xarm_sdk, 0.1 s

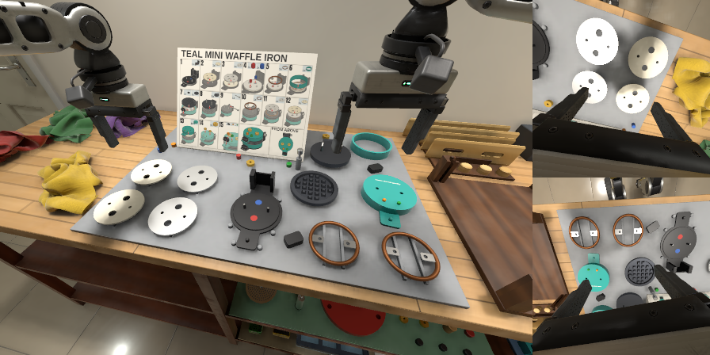R 424 -172 215, 0 0 -100, 0 100 0, 110. L 514 294 155, -1 -1 -100, 12 99 -1, 110. Base. Head 1 42. Camera 124 1 410, 74 1 -67, 2 -100 0
right.set_servo_cartesian([424.1, -171.6, 214.9, 179.9, 0.0, -179.9])
right.set_gripper_position(850)
left.set_servo_cartesian([514.0, 293.6, 155.3, -179.7, -0.3, 172.8])
left.set_gripper_position(850)
base.move(0.0, 0.0, 0.0)
head.move(1.0, 42.0)

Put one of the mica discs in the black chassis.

right.set_servo_cartesian([424.0, -171.5, 214.8, 179.9, -0.1, -179.9])
left.set_servo_cartesian([542.4, 314.5, 116.8, -180.0, 0.1, 171.3])
base.move(-0.2, 0.0, 0.0)
